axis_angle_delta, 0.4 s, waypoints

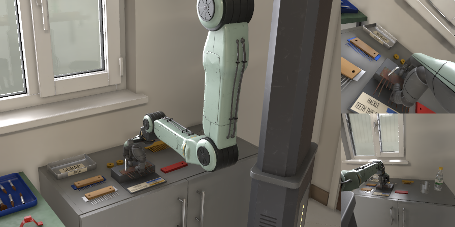R 484 -197 839, -3 1 -100, 89 -46 -3, 14, tips 22 32 129, 23 79 131, 8 52 82, -13 49 73. Base. Camera -319 1050 1653, 43 -83 -36, -88 -47 2

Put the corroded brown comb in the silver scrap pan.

position: 0.0 0.0 0.3; rotation: -0.86 -0.11 -0.50 0.1; gripper: 0.0; thumb: 0.1 1.0 -0.4; index: 0.2 -1.1 -0.5; middle: 0.0 0.0 -0.5; ring: 0.0 0.2 -0.4
base: 0.0 0.0 0.0
